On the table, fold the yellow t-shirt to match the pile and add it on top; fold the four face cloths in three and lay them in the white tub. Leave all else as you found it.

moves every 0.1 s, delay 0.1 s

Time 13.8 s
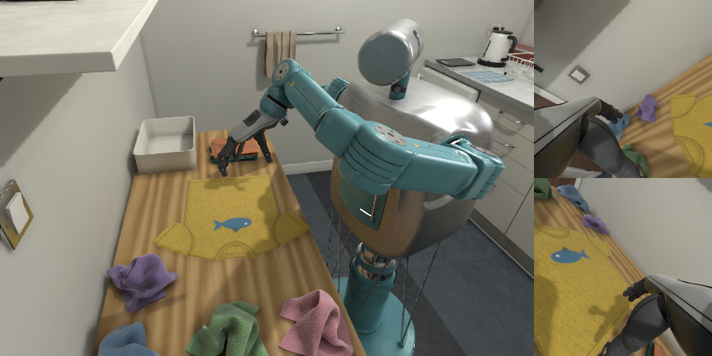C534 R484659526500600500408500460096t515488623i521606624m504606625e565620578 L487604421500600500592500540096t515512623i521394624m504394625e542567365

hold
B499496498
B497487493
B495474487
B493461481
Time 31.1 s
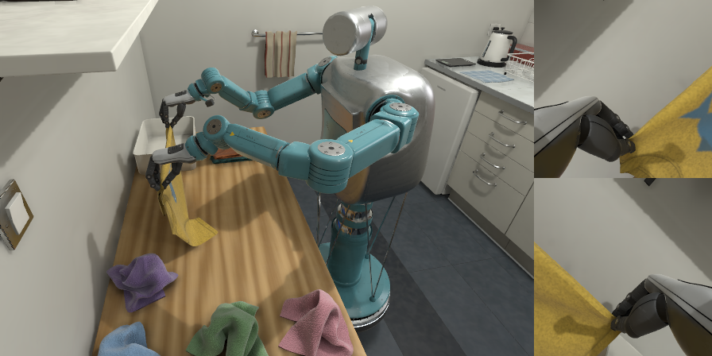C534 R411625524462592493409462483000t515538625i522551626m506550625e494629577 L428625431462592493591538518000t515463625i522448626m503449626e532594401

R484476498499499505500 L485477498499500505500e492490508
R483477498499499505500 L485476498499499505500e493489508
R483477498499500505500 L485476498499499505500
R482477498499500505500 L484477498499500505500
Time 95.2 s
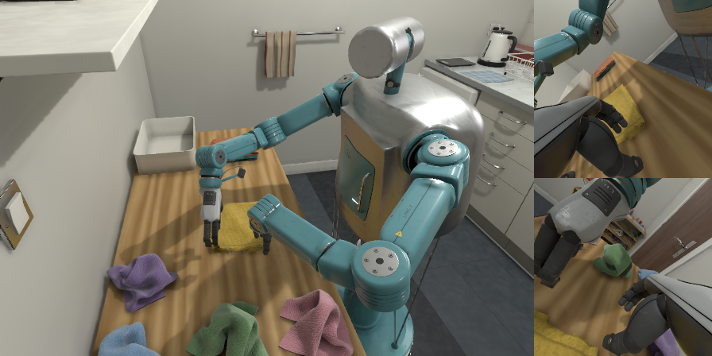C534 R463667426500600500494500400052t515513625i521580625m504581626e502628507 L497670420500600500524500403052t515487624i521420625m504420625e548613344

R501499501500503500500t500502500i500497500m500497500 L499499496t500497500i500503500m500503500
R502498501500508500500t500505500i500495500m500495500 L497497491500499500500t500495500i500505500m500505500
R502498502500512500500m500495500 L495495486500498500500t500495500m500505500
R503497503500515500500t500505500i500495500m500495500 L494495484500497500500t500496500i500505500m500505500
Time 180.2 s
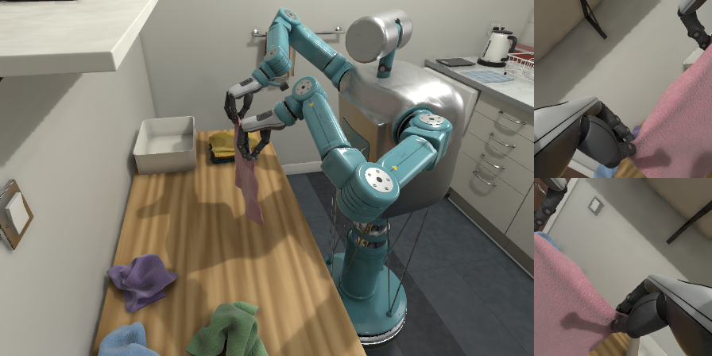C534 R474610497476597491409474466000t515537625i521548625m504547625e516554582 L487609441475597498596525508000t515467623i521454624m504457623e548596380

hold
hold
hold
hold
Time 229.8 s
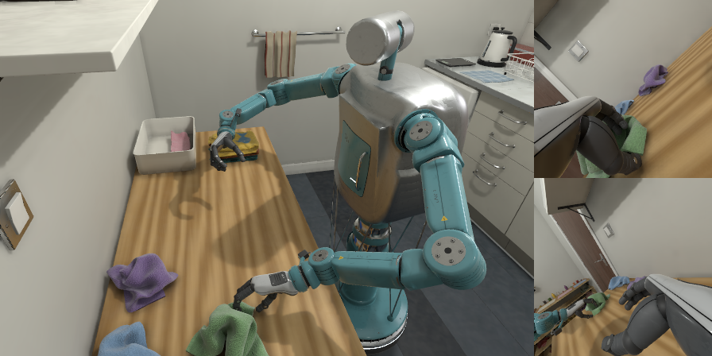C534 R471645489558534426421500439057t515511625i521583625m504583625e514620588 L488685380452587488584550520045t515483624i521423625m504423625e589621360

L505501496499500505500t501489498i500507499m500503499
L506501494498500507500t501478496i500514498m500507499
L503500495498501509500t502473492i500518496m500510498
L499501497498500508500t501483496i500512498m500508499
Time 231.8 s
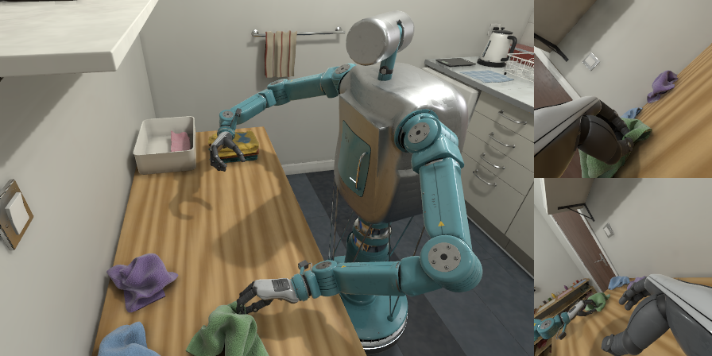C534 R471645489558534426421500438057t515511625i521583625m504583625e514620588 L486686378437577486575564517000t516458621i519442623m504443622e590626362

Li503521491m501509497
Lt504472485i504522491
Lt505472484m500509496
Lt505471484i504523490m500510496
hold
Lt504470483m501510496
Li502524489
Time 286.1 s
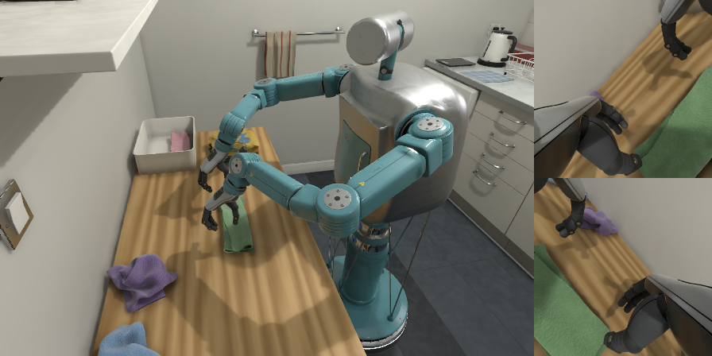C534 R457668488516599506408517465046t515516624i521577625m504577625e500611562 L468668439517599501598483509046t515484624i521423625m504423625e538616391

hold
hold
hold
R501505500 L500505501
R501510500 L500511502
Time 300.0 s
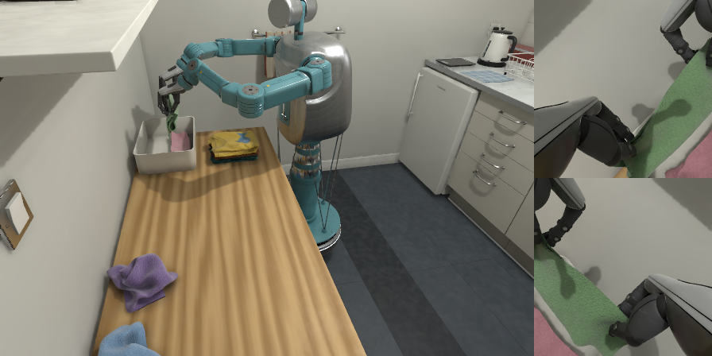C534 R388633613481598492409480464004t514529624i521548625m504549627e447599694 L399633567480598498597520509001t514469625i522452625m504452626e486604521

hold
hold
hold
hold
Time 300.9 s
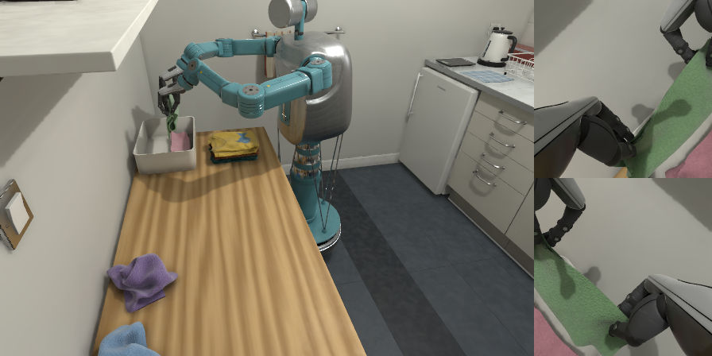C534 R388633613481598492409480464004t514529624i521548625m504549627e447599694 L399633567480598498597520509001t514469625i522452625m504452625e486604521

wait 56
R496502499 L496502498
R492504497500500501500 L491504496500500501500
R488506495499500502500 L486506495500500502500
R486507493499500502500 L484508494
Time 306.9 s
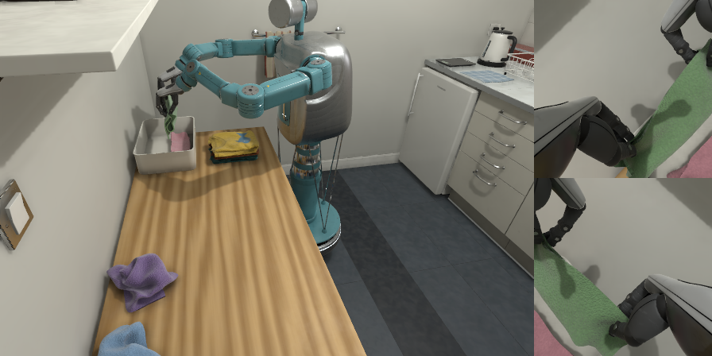C534 R386634612481598492409479464004t514529624i521548625m504549627e446600693 L397634566479598498597521509001t514469625i522452625m504452626e486604521

R485509493499500502500 L483509494499500502500
R485510493499500503500 L483510494499500503500
R486511494 L484511495500500503500
R487511495499500502500 L485511495500500503500
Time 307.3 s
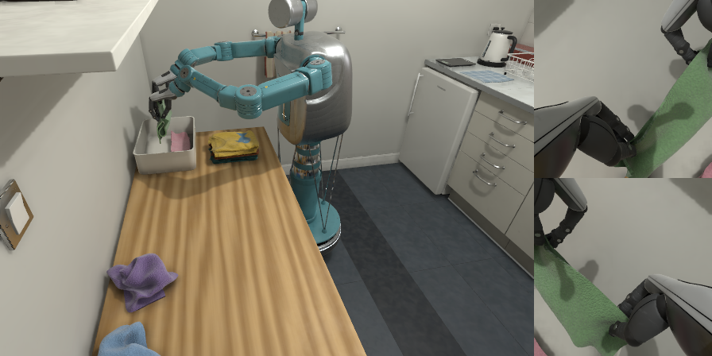C534 R379638609478597491410476464004t514529624i521548625m504549627e446602688 L389638564476597498597524509001t514469625i522452625m504452626e484606524

R486511496499501503500 L485511495
R487511496499500503500 L486512496500500502500
R487513496499500502500 L486513496500500503500
R487513496499500502500 L487514497
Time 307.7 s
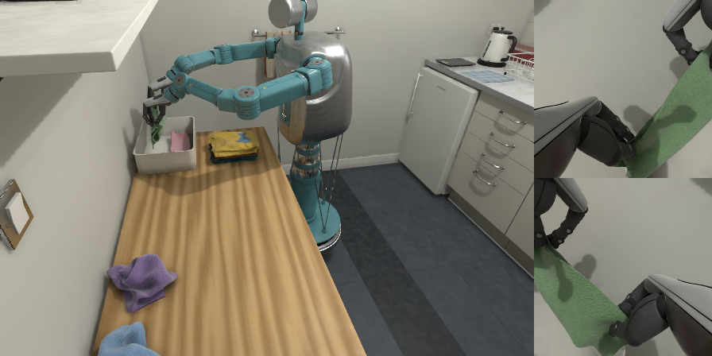C534 R374643607475596490410473465004t514530624i521548625m504549627e446605684 L383643562473596498596527509001t514468625i522452625m504452626e483608528

R487514496499500502500 L487515497499500502500
R487516497499500502500 L487515497500500502500
R487517498499500502500 L487516497500500503500
R488517497500500503500 L488517497
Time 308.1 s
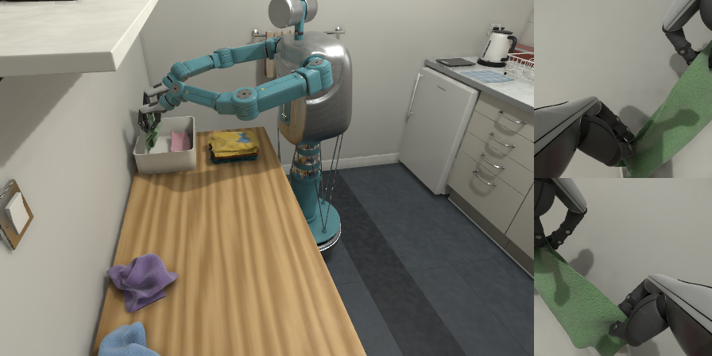C534 R368650606473596489411471465004t514530624i521548625m504549627e446608679 L377650561471596498595529509001t514468625i522452625m504452626e481611532

R491518498 L491518497500500502500
R493518498499500502500 L493518498500500502500
R494518499e502506493 L495518499
R496519499e502506493 L496519499
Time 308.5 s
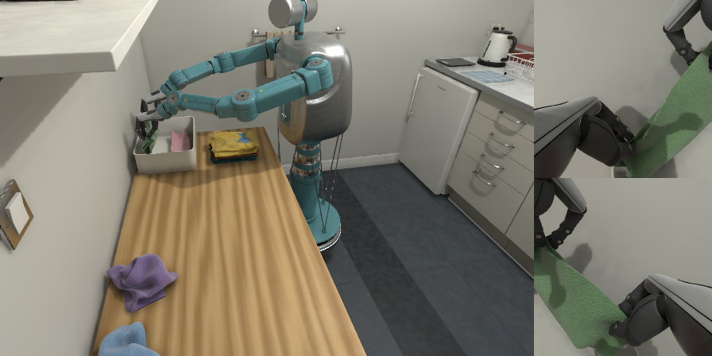C534 R364658605470595488412468466004t514530624i521549625m504550627e447612674 L373657560468595497594532509001t514468625i522452625m504452626e480614537

R497519500e503508493 L497520499t507456478
R499521500e504509492 L498520500
R500520500e504509493 L500520500
R502519500e503509496 L503520501
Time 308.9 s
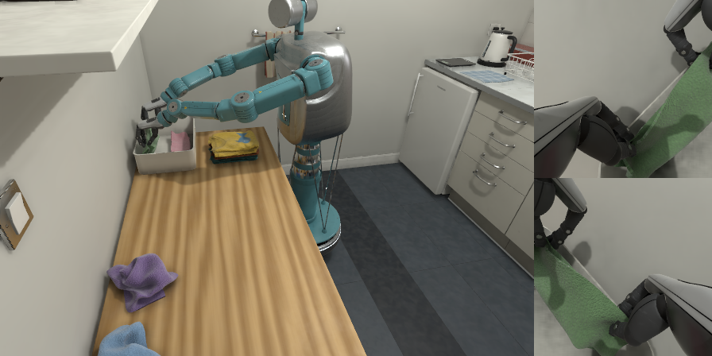C534 R363666605470595488412468466004t514530624i521549625m504550627e449615671 L372666560468595497594532508001t514468625i522451625m504452626e480617542

R506519501 L506519501
R509518502500500499500 L509517502500500499500
R511516503501500498500 L511517502
R512515503501500498500 L512515503500500498500e505506493
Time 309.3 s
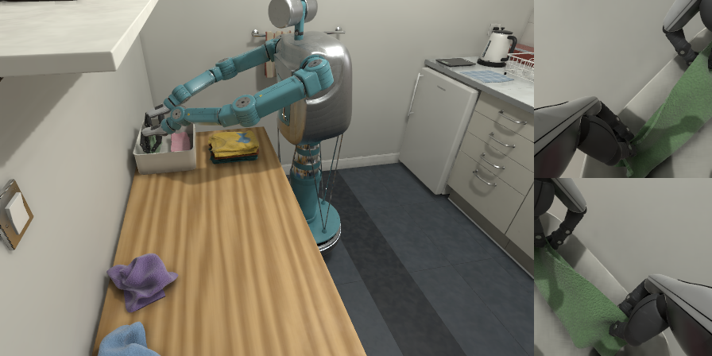C534 R366674605471595488411469466004t514530624i521549625m504550627e450619671 L375674560469595497595531508001t514468625i522451625m504452626e481621542

R513514504501500498500 L513515503500500498500e505505492
R514514504501500498500 L514513503500500498500
R515513504501500498500 L515513504501500498500
R515512504 L515512503501500498500
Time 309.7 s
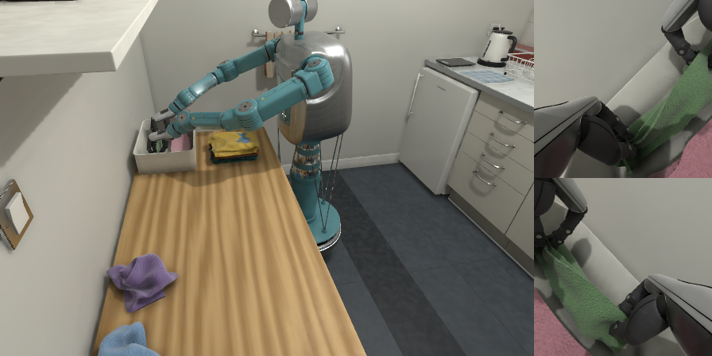C534 R372680607474596490411472465004t514530624i521548625m504549627e451622675 L381680562472596497596528508001t514468625i522451625m504452626e484624538

R512509503500500498500 L512509503500500498500
R508506502 L509506502
R504503501
hold
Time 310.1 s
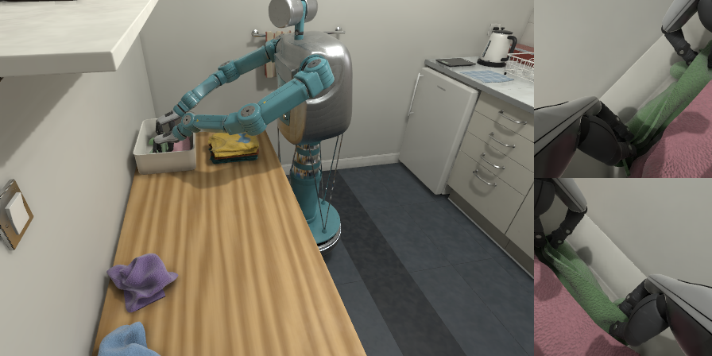C534 R376684608476597490410474465004t514530624i521548625m504549627e452625678 L386683563474596498596526509001t514468625i522452625m504452626e486627535

R500500500 L500501500
hold
L500500500
R499496500 L500497500
R499491500501500500500 L498492499500499500500
R497486499501501500500 L497488499500498500500
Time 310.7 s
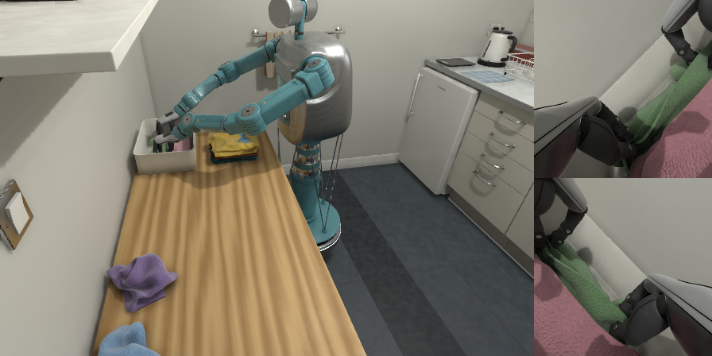C534 R376683608476597490410474465004t514530624i521548625m504549627e452625679 L386683563474597498596526509001t514468625i522452625m504452626e486627535

R495482499 L495484499
R494481498500501500500 L494483499500498500500
R494481498 L494484498
R494483498500502500500 L493484498500498500500
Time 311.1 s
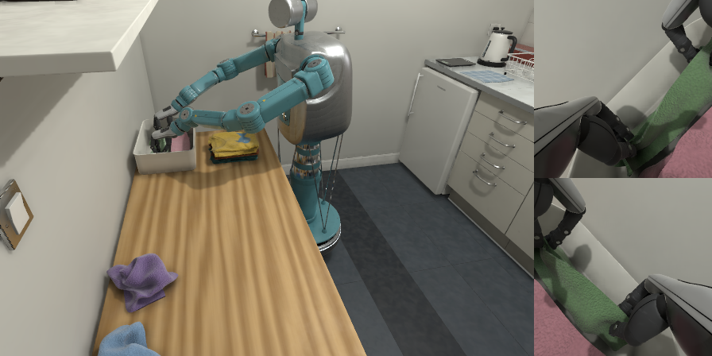C534 R374676607476597491409474466004t514530624i521548625m504549627e450622678 L384677562474597497596526511001t514468625i522452625m504452626e485624535

R493482498 L492484498
R492484498500502500500e496488494 L492485498500498500500
R490484498 L491486497
R489484497500502500500 L490486497500498500500
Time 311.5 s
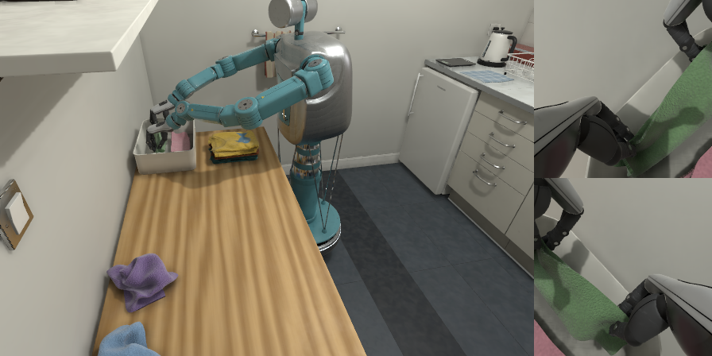C534 R371669607476597492409474469004t514530624i521548625m504549627e449617677 L381670561474597496596526514001t514468625i522452625m504452626e483621536

R488484497 L488486497500498500500
R488485497500502501500 L487487497500498500500
R487486498500502501500 L487487497
R489489498 L490490497500498500500
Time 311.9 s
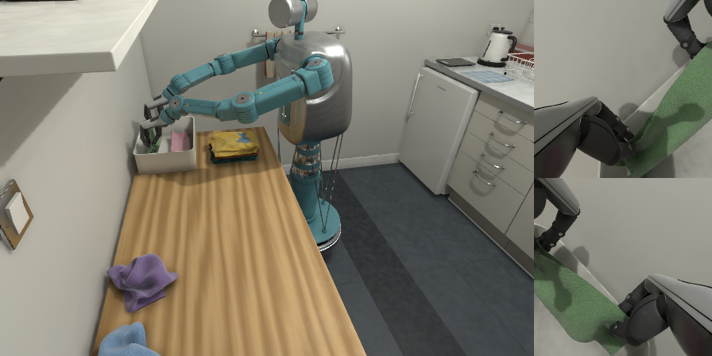C534 R366662605475597493408474471004t514530624i521548625m504549627e448613672 L376664560475597496595525516001t513468625i522452625m504452626e480617541

R492492498500501500500 L493493497
L496497499
hold
hold
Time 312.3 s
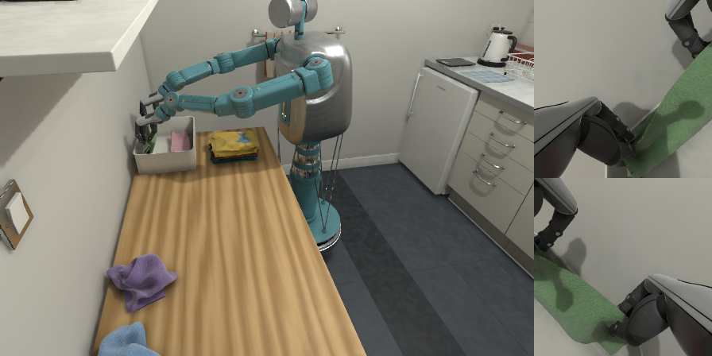C534 R363658605475597493407474472004t514530624i521548625m504549627e448611667 L373661559475597496595525518001t513468625i522452625m504452626e478614545

hold
hold
hold
L500500499
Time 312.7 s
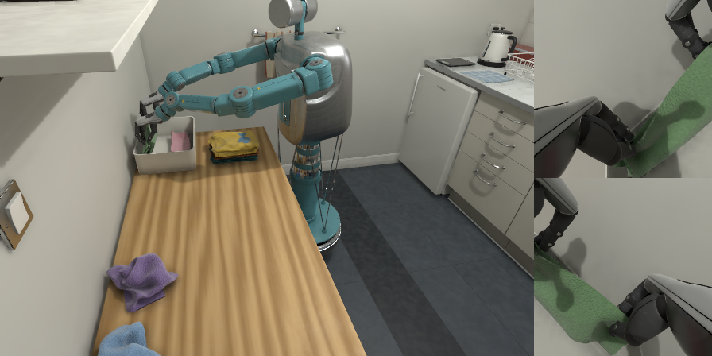C534 R363659605475597493407474472004t514530624i521548625m504549627e448611668 L372661559475597496595525518001t513468625i522452625m504452626e478614545

hold
hold
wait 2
R497501503 L497502502
R494504506500500501500 L494504505500500501500
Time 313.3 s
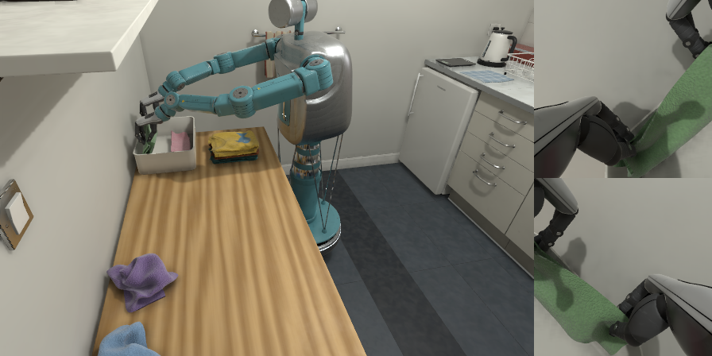C534 R363659605475597493407474472004t514530624i521548625m504549627e448611668 L372661559475597496595525518001t513468625i522452625m504452626e478614545

R492507508 L493506508
R494508508 L494508508499500501500
R497508506 L496509505
R499509504500501500500 L500510502
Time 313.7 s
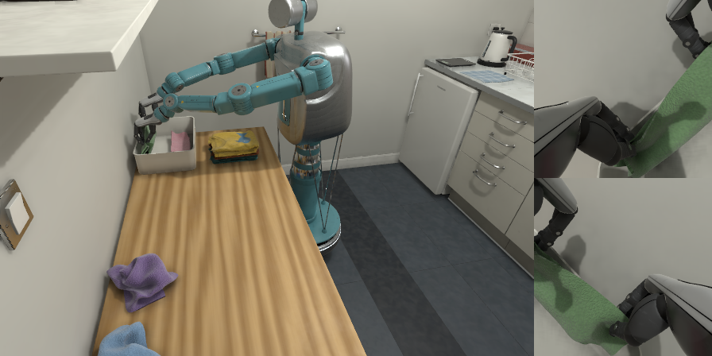C534 R361661607475596493408474472004t514530624i521548625m504549627e448612667 L370664562474597495595526518001t513468625i522452625m504452626e476614552

R504509501500501498500 L505511500500500498500
R508510498501500496500 L508511498501500496500
R510508499501500496500 L510508498501500496500
R511507499501500496500 L511506498501500496500
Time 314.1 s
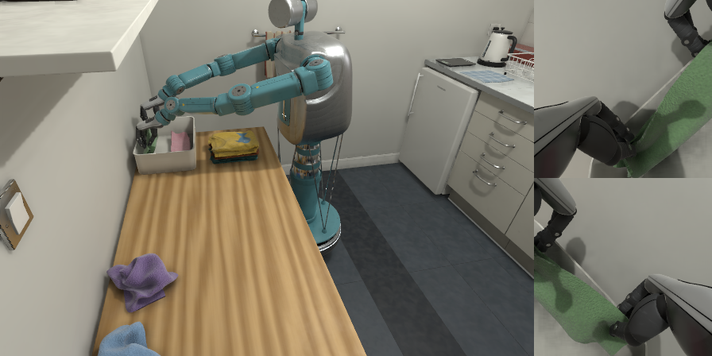C534 R362665608477597494407476473004t514530624i521548625m504549627e449614667 L372668562477597495596524517001t513468625i522452625m504452626e476615553

R512505499501500497500 L512505498501500496500
R513504499501500497500 L513504498501500496500e504502482
R513504499501500496500 L513504498500500496500e504501483
R512505499501500496500i496473484 L512504498500500497500
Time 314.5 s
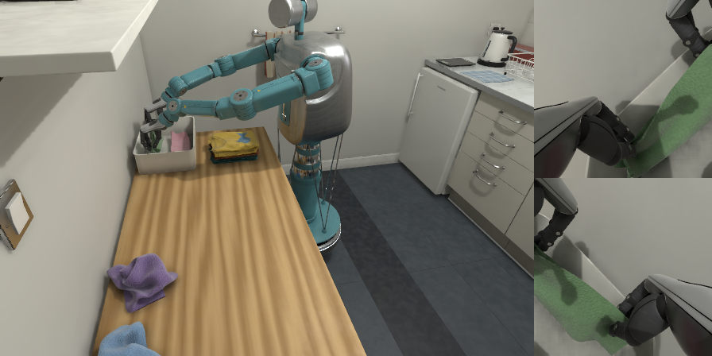C534 R367668607482598495406481473004t514529624i521548625m504549627e449615670 L377671562482598497597518518001t513468625i522452625m504452626e478617546

R511506500 L512506499501500498500
R511507500 L511506499
R510509500e500502506 L510507499
R509510500 L510508500
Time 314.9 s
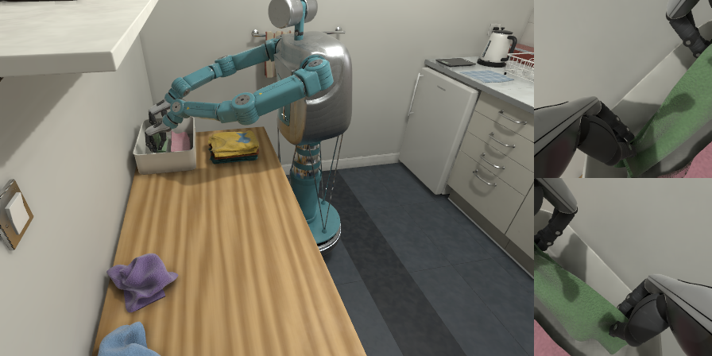C534 R373670607485599496405485473004t513529624i521548625m504549627e449617672 L382673561485599498597515518001t513468625i522452625m504452626e481619540

R507508500 L508507500500500501500
R505507500500500501500 L505505499
hold
L500501500
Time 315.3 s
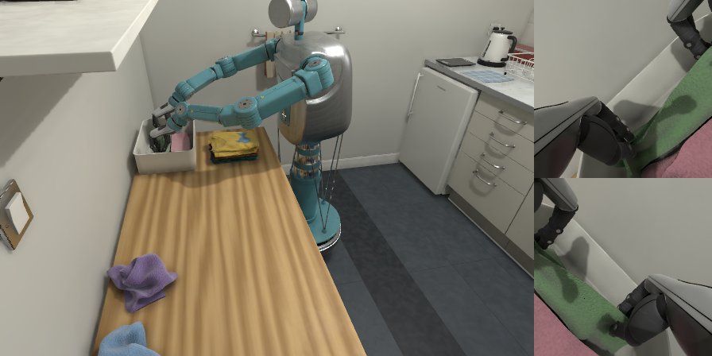C534 R376674607485599496405484473004t513529624i521548625m504549627e449618674 L385676561484599497597516518001t513468625i522452625m504452626e483622537

hold
hold
R500497501 L500496501499500500500
R499494501500500499500 L501492501499499499500
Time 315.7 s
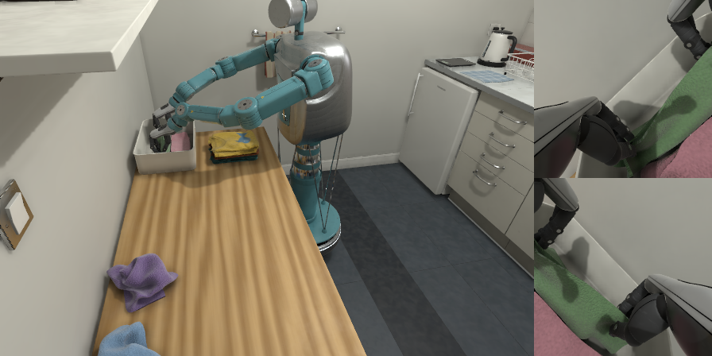C534 R376674607484599496405484473004t513529624i521548625m504549627e449618674 L385676561484599497597516518001t513468625i522452625m504452626e483622537

R498491501 L501487502499499499500
R497490501 L500484502499498499500
R497490501501500499500 L500483502499498499500
R497490501 L501484503499498499500
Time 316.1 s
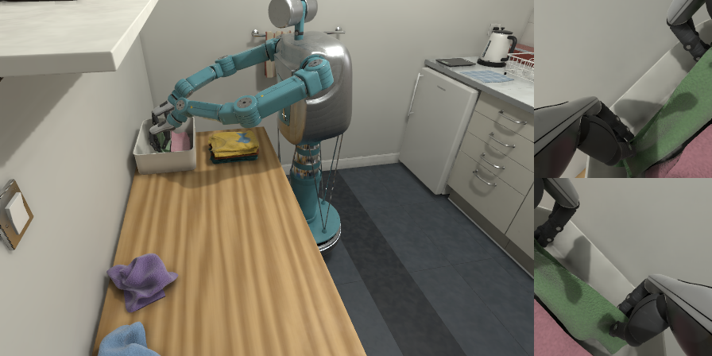C534 R375671607485599496405485473004t513529624i521548625m504549627e449617675 L385671562485599495597515519001t513468625i522452625m504452626e482620537

R497490500500500499500 L501484503499498499500
R497491500500501499500 L501483503499498499500
R496491499 L501483503499499498500
R496492499500501499500 L501483503499499498500
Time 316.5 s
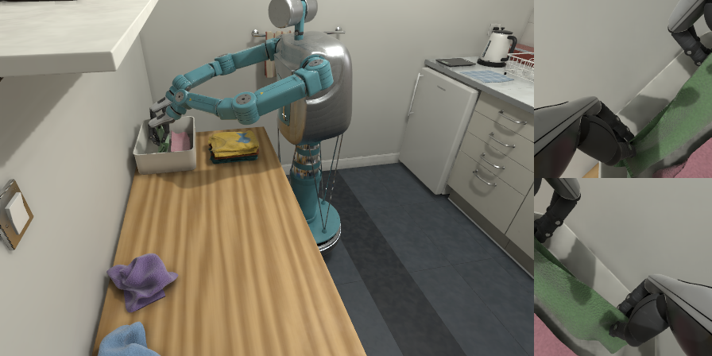C534 R374667607487599496405486473004t513529624i521548625m504549627e448614674 L386664563487599494597514522001t513468625i522452625m504452626e481616537

R497493499 L500483502498499498500
R497493499500501500500 L501484503498499498500e496487502
R496493498501501500500 L501483503499499498500
R496494498501501499500 L501483502499498498500
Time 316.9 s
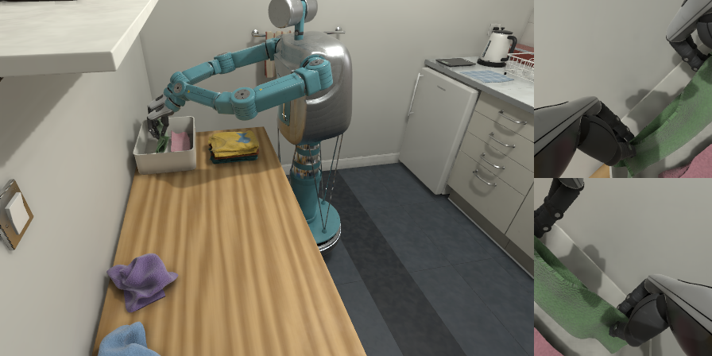C534 R372664607488599497404487475004t513529624i521548625m504549627e448613672 L386657564490599491597512523001t513468625i522452625m504452626e479612538

R496494498500501499500 L500483502499498498500
R496495498500501500500 L500484503499499498500
R497497498500501500500 L501487503499499498500
R498498498 L501492501
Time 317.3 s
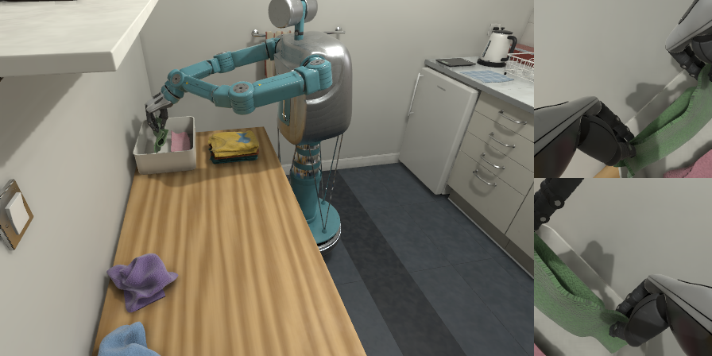C534 R371661606488599497404488476004t513529624i521548625m504549627e448611669 L387649565493599490596510525001t513468625i522452625m504452626e478608540

R498499500 L500495500
hold
R500500500
hold
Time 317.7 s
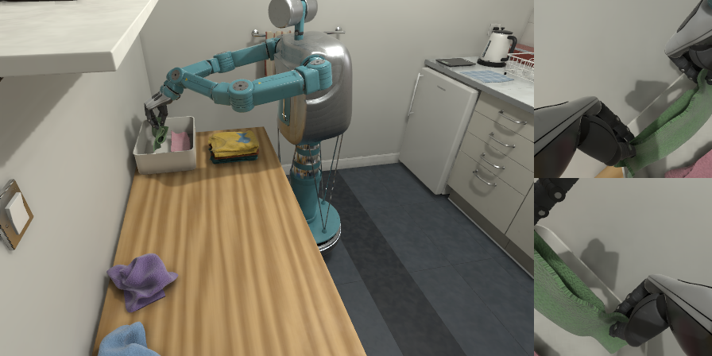C534 R370660606489599497404488476004t513529624i521548625m504549627e448610668 L387647565494599489596509525001t513468625i522452625m504452626e477606540

R500500500
hold
hold
hold
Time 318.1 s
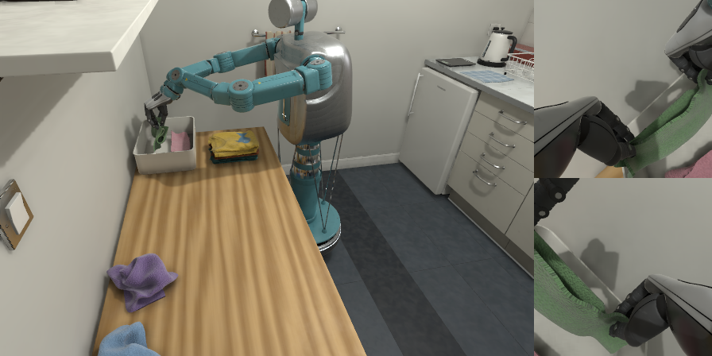C534 R370660606488599497404488476004t513529624i521548625m504549627e448610668 L387647565494599489596509525001t513468625i522452625m504452626e477606540

hold
hold
hold
R505499503 L503500502
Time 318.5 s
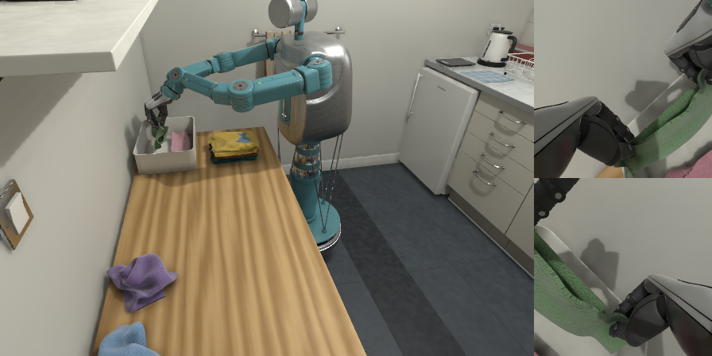C534 R370660606488599497404488476004t513529624i521548625m504549627e448610668 L387647565494599489596509525001t513468625i522452625m504452626e477606540

R511497506 L507500504500501500500
R516497510 L510500505501502500500
R519497511500499499500e498499527 L511501505501503500500
R519497511 L511502506501503500500
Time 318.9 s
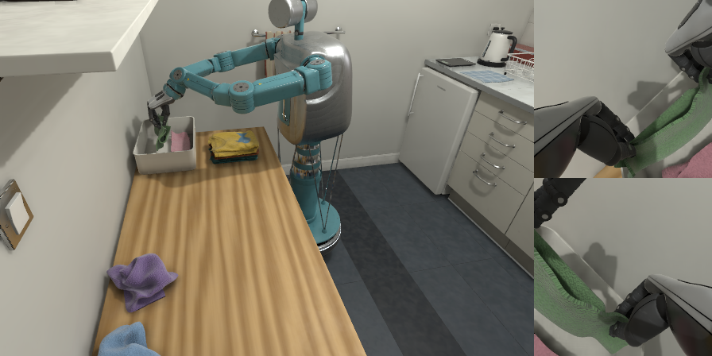C534 R374659608488599497404488476004t513529624i521548625m504549627e447611674 L389647567493599490597509524001t513468625i522452625m504452626e478607538

R518496511501498499500 L511503505501502500500
R517498510 L511503505501502500500
R516498508 L510503504501502500500
R514499507500499499500 L508503503501503501500
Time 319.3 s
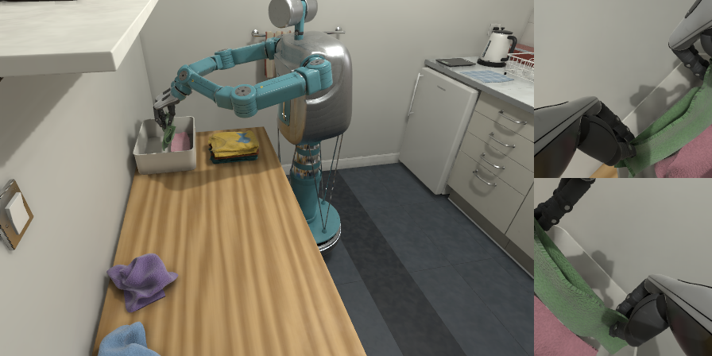C534 R382658612489599498404489474004t513529624i521548625m504549627e447611684 L394648569493599491597509520001t513468625i522452625m504452626e480609534

R512499507500498499500 L507504503501503501500
R510499506 L506505502501502500500
R508500505500499500500 L505505502501502500500
R506500503500499500500 L504506501501502500500
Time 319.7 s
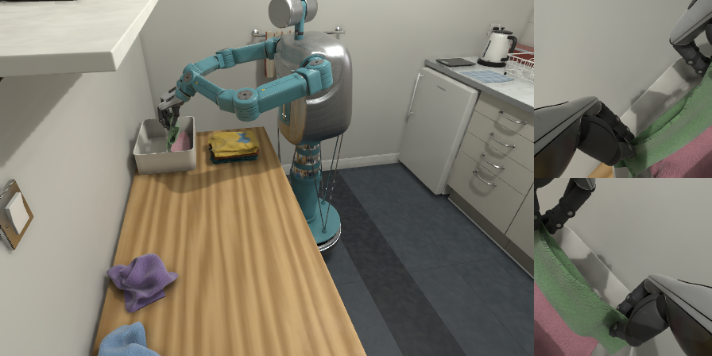C534 R387658615489599497404489472004t513529624i521548625m504549627e448611690 L397650571491599493598510517001t513468625i522452625m504452626e482611531

R504500502500498499500 L503507500501502500500
R503503501 L502509500502503500500
R502506500 L502511500
R501509500500499500500 L502515498502502501500e504505494
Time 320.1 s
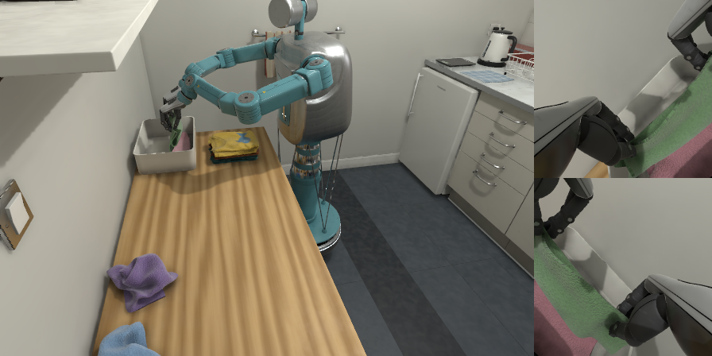C534 R390658616490599497405490471004t514529624i521548625m504549627e448612692 L399653571491599495599510513001t513468625i522452625m504452626e483614529

R501511500 L501518498502502501500
R500511500 L501516497
R498510499e500501498 L500514497501501500500
R495509497 L496511495
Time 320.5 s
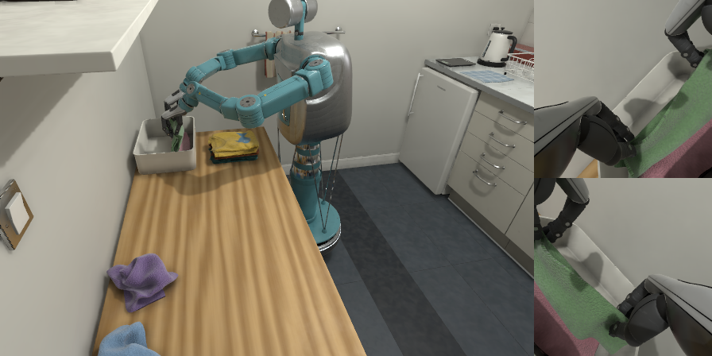C534 R390662616490599497405490470004t514529624i521548625m504549627e449614692 L399660571490599498599510511001t514468625i522452625m504452626e485616527

R492507495500499501500 L492510493
R488506493 L488508492500500501500
R486506492 L486507492
R486506492500500501500 L486507492500500501500
